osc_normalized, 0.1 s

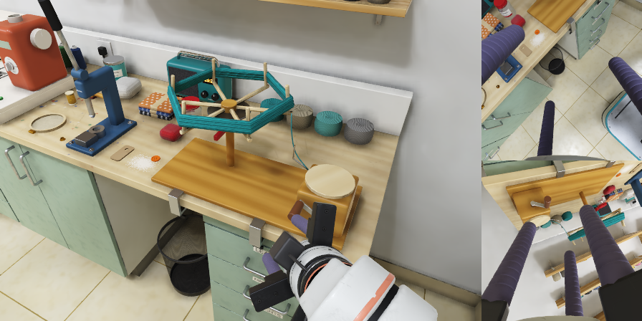R 549 -465 1040, 67 42 -62, -67 70 -25, 64. L 501 198 1125, 62 -47 -63, -62 -79 -2, 116. Camera 227 -542 1452, 70 36 -61, 45 -89 0

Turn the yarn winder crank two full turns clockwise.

[0.078, 0.049, -0.096, -0.083, -0.020, -0.052, -0.11, 0.000, 0.000, 0.000, 0.000, 0.000, 0.000, -1.00]
